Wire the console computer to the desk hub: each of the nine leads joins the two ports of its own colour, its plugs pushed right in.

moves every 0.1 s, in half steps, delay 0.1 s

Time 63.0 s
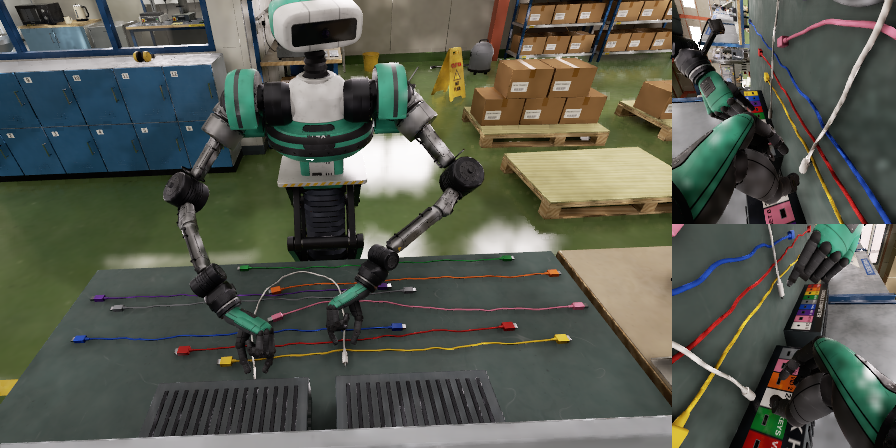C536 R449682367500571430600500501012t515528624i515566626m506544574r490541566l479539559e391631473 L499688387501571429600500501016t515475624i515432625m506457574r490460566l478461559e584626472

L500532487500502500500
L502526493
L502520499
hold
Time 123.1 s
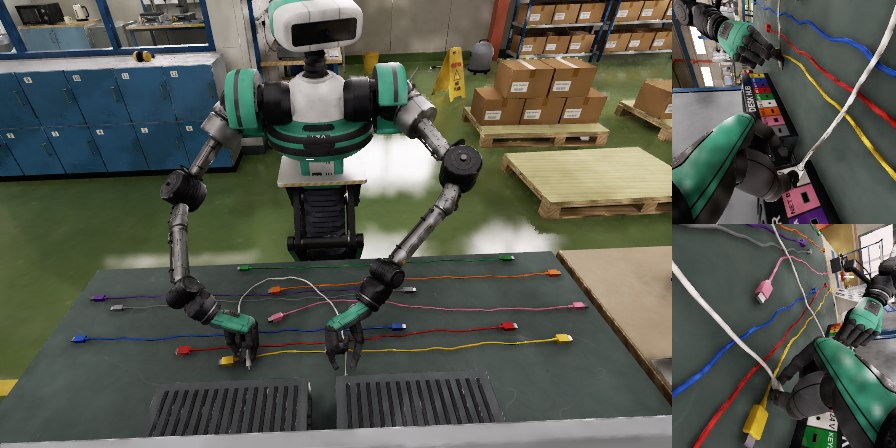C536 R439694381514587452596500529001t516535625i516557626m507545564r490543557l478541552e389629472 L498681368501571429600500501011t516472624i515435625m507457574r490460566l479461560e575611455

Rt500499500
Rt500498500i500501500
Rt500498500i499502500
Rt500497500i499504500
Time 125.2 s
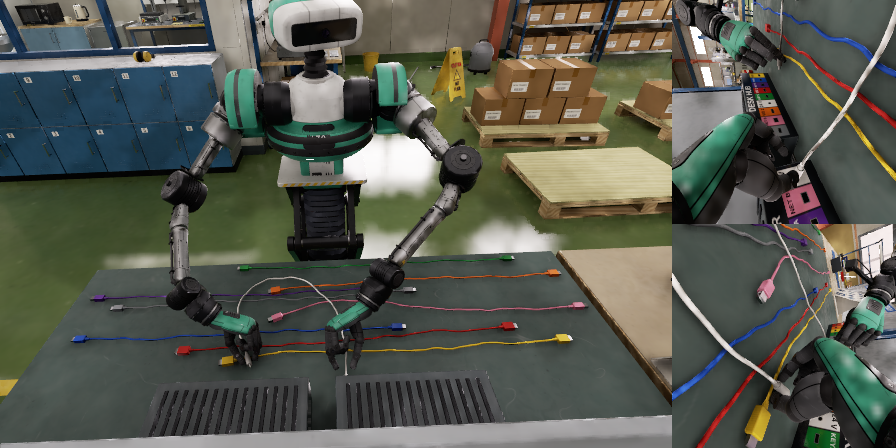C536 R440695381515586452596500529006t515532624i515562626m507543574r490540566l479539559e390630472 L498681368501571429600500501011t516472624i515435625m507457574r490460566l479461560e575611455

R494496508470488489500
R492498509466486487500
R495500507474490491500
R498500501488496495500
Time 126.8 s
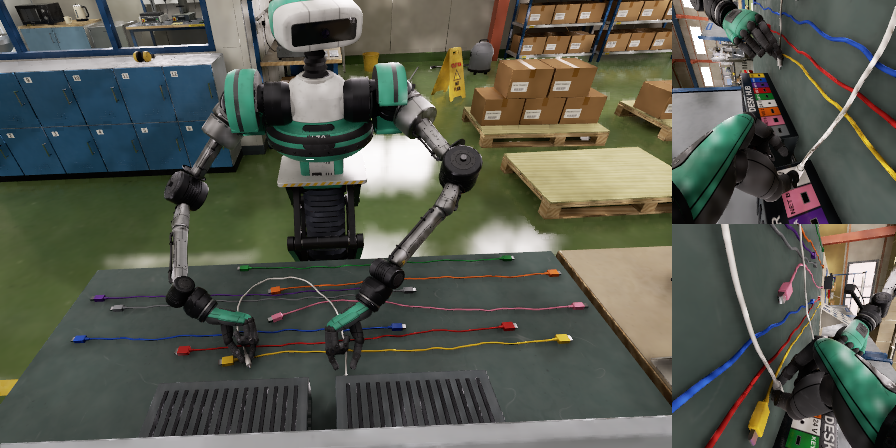C536 R439694382527571435592500538000t515535624i516557625m507543571r491540563l479539557e388634480 L498682368501571429600500501011t516472624i515435625m507457574r490460566l479461560e575611455

Rm500500497l500500498
Rm500500497r499500497l500500498
hold
R500496500m500500497r500501497l500501498
R502480496500502500500
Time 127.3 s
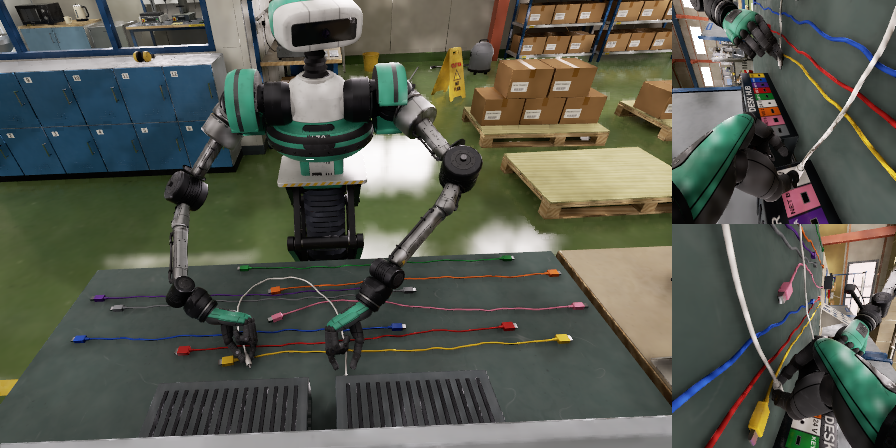C536 R439694382527571435592500538000t515536624i517557626m507543567r490540559l479540554e388634480 L498682368501571429600500501011t516472624i515435625m507457574r490460566l479461560e575611455

R507464489500506500500m500500497r500501498l500501498
R516468482500514500500
R525478477500522500500
R529484473500526500500t503516494m500501499r500501499l500501499
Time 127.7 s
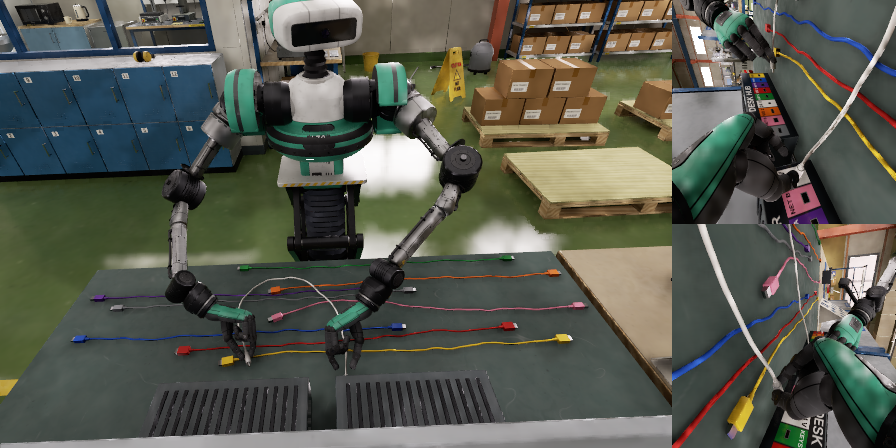C536 R441689379522571433595500531000t515536624i517557626m507543564r490541557l478541552e387633479 L498681368501571429600500501011t516472624i515435625m507457574r490460566l479461560e575611455

R530486470500528500500e504494489
R530490470500528500500
R527492470500526500500
R524498469500522500500
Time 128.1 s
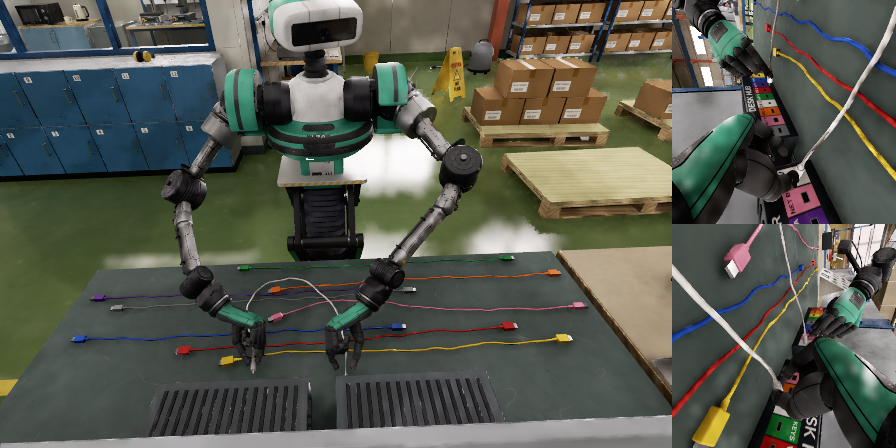C536 R446686373510571430599500514000t516536624i517557626m507544563r490542556l478542551e388632477 L498681368501571429600500501011t516472624i515435625m507457574r490460566l479461560e575610455

R517500470500516500500
R509502482500510500500
hold
hold
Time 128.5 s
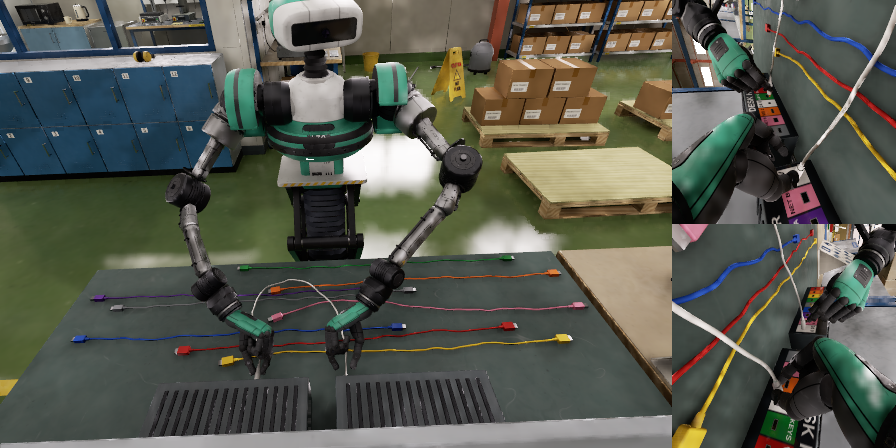C536 R449686368501571430600500502000t516536624i517557626m507544563r490542556l478542551e391632474 L498682368501571429600500501011t516472624i515435625m507457574r490460566l479461560e575610455

hold
hold
hold
R501500492498500501500
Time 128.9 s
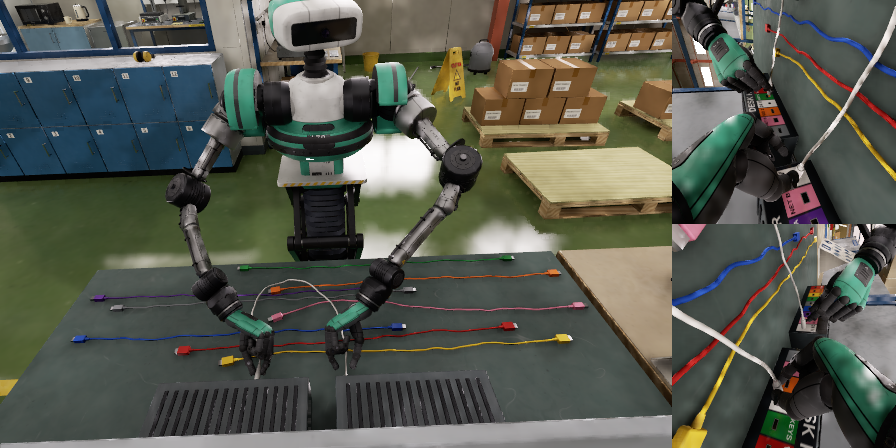C536 R449686368501571429600500501000t516536624i517557626m507544563r490542556l478542551e391632474 L498682368501571429600500501011t516472624i515435625m507457574r490460566l479461560e575610455

R500502484497500500500
R500502482497498500500
R501502483
R499500490
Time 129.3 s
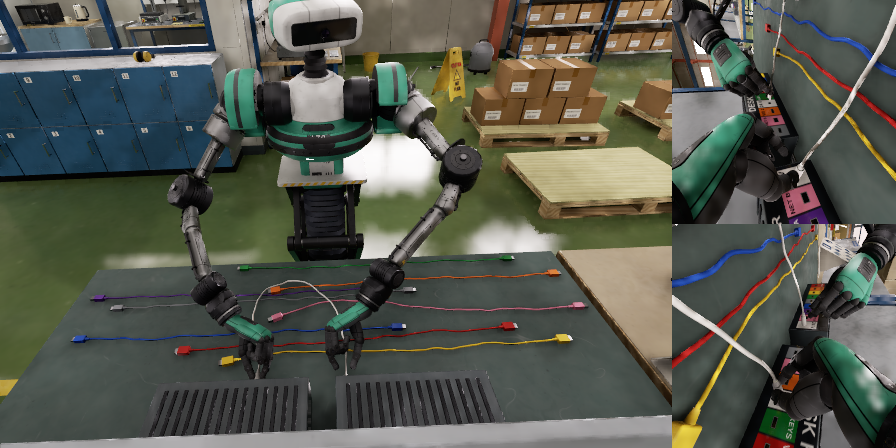C536 R449687364501570428600500502000t516536624i517557626m507544563r490542556l478542551e394633472 L498682368501571429600500501011t516472624i515435625m507457574r490460566l479461560e575610455

R500500497
hold
hold
R500498497t503523491i503477489r499501500
R499498493t504524490i504475488
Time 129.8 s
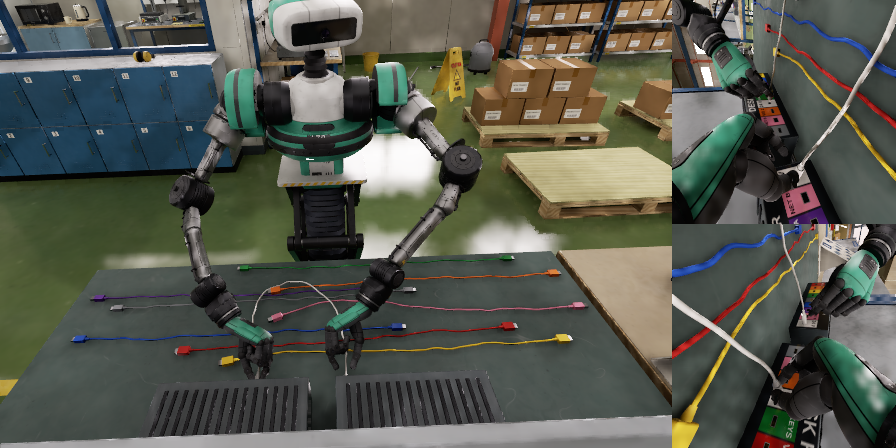C536 R449687364501570428600500502000t516536624i517557626m507544563r490542556l478542551e395633471 L498681368501571429600500501011t516472624i515435625m507457574r490460566l479461560e575610455

R499500493t504525490m500501500
R499500493
R500500494
R499498493
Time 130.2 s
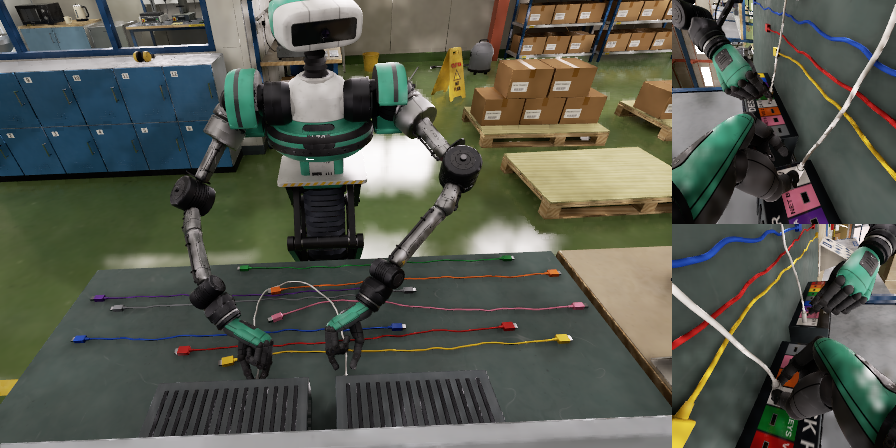C536 R449687362502570428600500502000t516536624i516556625m507545563r490543556l478542551e396633470 L498682368501571429600500501011t516472624i515435625m507457574r490460566l479461560e575610455

R499500493
R501500492
R499498490
R497498490
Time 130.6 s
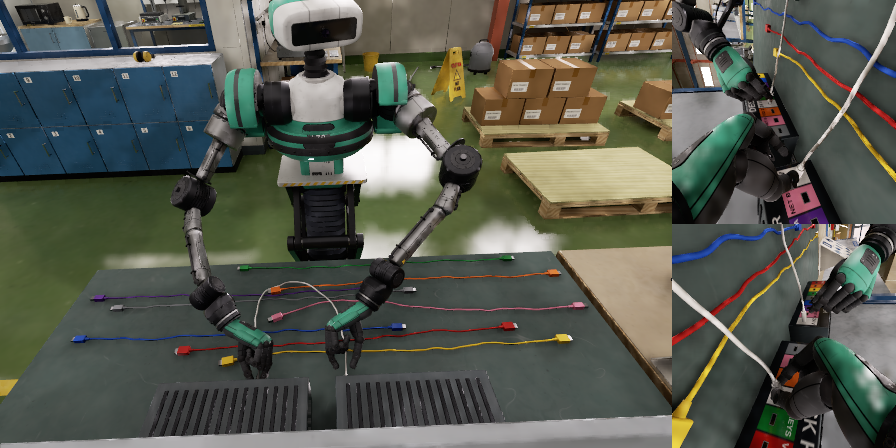C536 R449687362502570429600500502000t517536624i516556625m507545563r490543556l478542551e397633469 L498681368501571429600500501011t516472624i515435625m507457574r490460566l479461560e575610455

R497498490
R497500490
R497500490t500524490
hold
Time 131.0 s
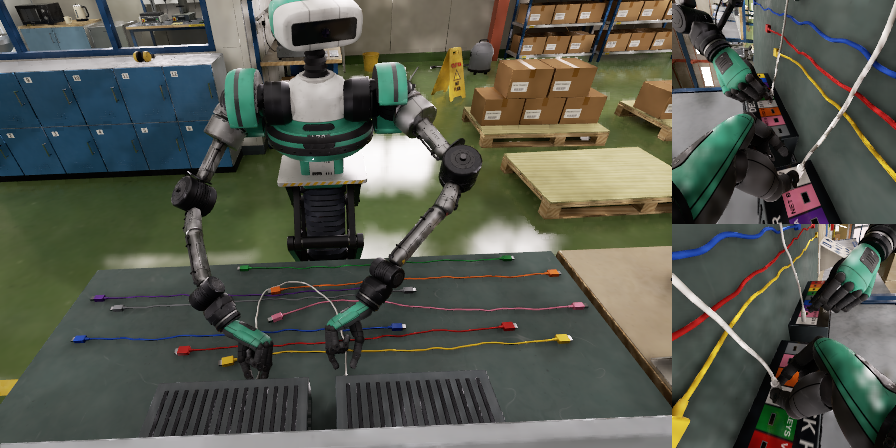C536 R449687361502570429600500502000t518536624i516556625m507545563r490543556l478542551e397633469 L498681368501570429600500501011t516472624i515435625m507457574r490460566l479461560e575610455

R497498490
hold
R497500490497502500500
R497500490
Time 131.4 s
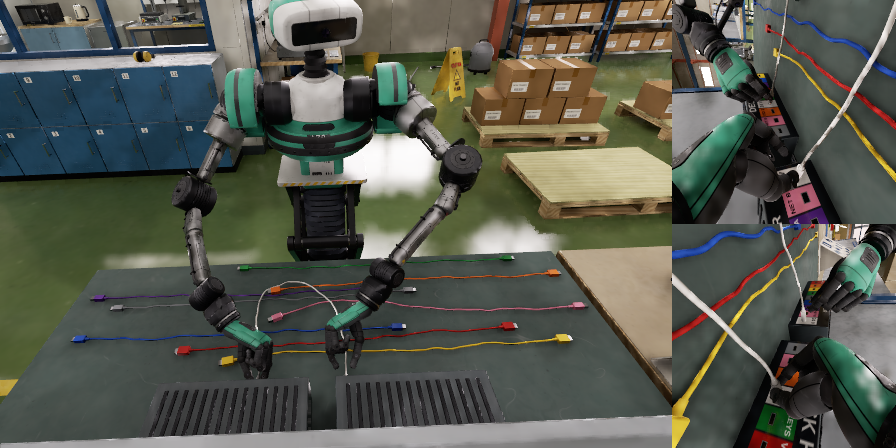C536 R449687361502570429600500502000t518536624i516556625m507545563r490543556l478542551e397633469 L498681368501570429600500501011t516472624i515435625m507457574r490460566l479461560e575610455

hold
hold
hold
R497498490498500501500t499528487i505472485
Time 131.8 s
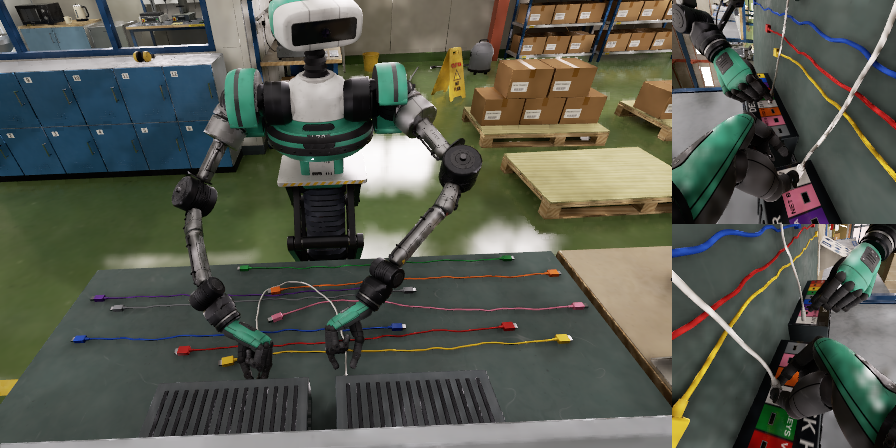C536 R449687361502570428600500502000t518536624i516556625m507545563r490543556l478542551e397633469 L498681368501570429600500501011t516472624i515435625m507457574r490460566l479461560e575610455

R495498488500498503500t500533484i507467482
R494500487500498503500t500534483i506467481
R494500484498498504500
R494500484498498504500i507466481
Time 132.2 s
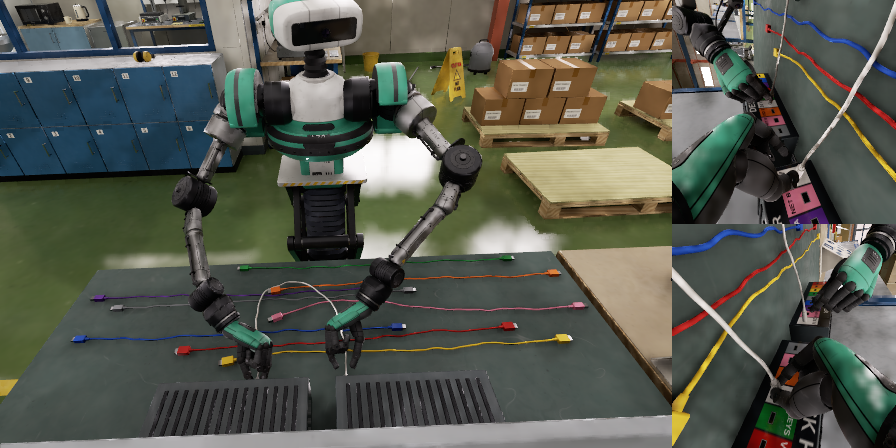C536 R449687361502570429600502504000t518537624i517556625m507545563r490543556l478542551e398632468 L498681368501570429600500501011t516472624i515435625m507457574r490460566l479461560e575610455

R496500483498498504500
R497500481498498504500
R497498481498498504500
R496498480498498504500t502533483
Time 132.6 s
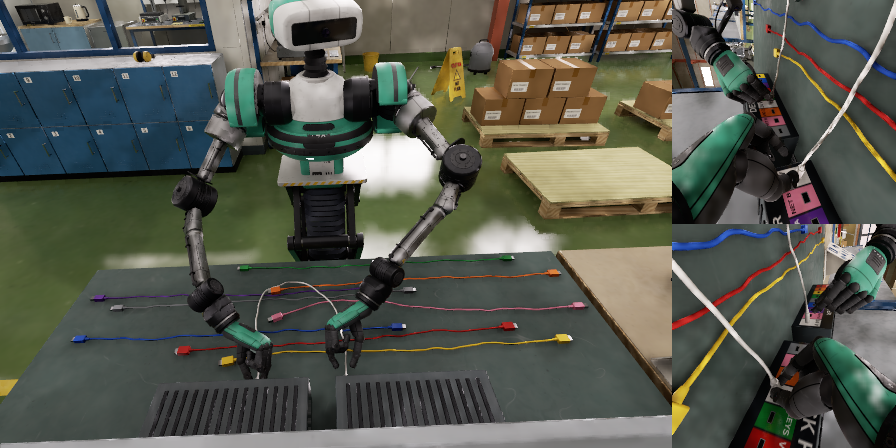C536 R449686359502569428600505507000t516543622i517551624m507545563r490543556l478542551e398631467 L498681368501570429600500501011t516472624i515435625m507457574r490460566l479461560e575610455

R495506488
R495506494500498503500
R493508495t500505499i501494498m499498510r500498509l501497508
Rt502517493i504481491m499498508r500498507l501498506
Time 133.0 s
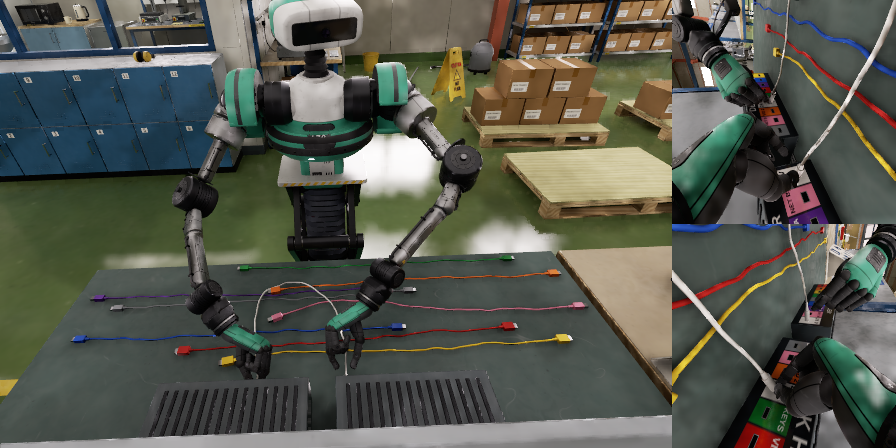C536 R449686358502569428599506508000t516543622i517552624m507545563r490543556l478542551e399631465 L498681368501570429600500501011t516472624i515435625m507457574r490460566l479461560e575610455

Rt504529485i507470482m500499503r500500502l501500502
R496508495t500497502i500501501m500500504r500500504l500500503
Rt500499502i500503501
Rt500501500i500497499r500499504
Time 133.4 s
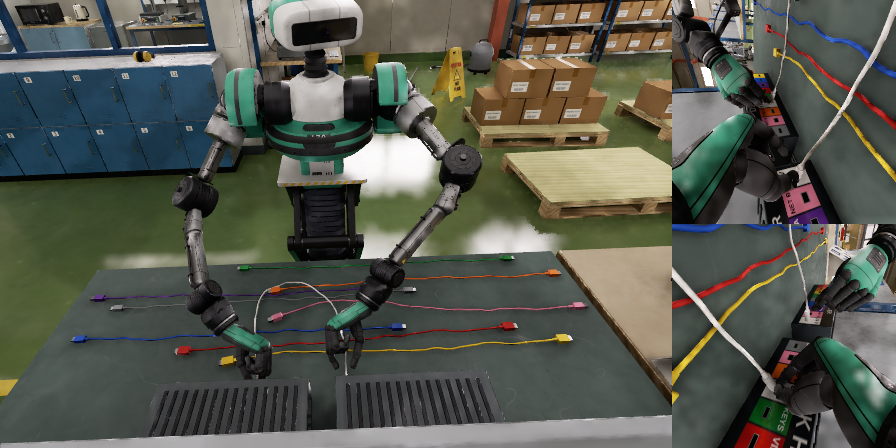C536 R449686358502569428599506508000t515541624i516554625m506543573r490541565l478539559e399631465 L498681368501570429600500501011t516472624i515435625m507457574r490460566l479461560e575610455

Rt502517493i503482492m500500499r500500499l501500499
R497506497t504529485i506471484m500500497r500500497l501500497
Rt504526487i505473486m500500497
R497500497t503521490i502477488m500500497r500500497l501500497
